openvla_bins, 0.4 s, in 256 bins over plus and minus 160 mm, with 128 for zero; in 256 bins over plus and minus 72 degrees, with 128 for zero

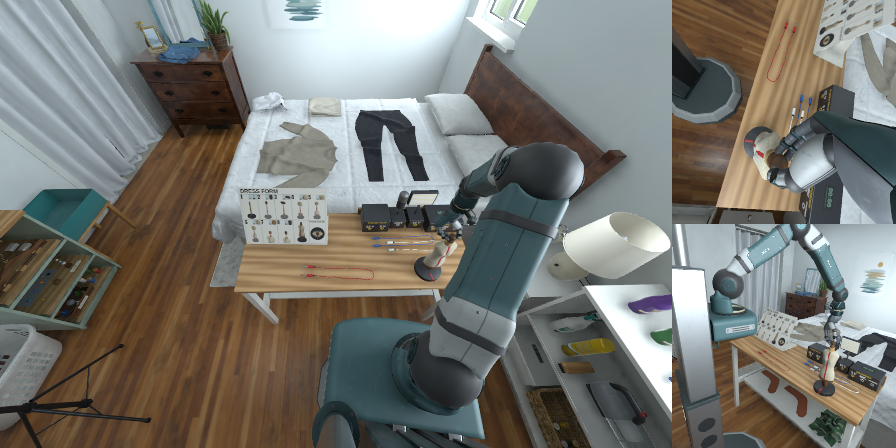R 438 47 846, 53 69 49, -71 6 70, 22, tips 15 28 124, 21 64 125, 4 66 125. Base. Head 7 55. Camera 1019, 0 -58 -81

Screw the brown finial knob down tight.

129 126 130 128 179 199 16 128 129 128 128 127 127 128 127 127 128 128 128 128 128
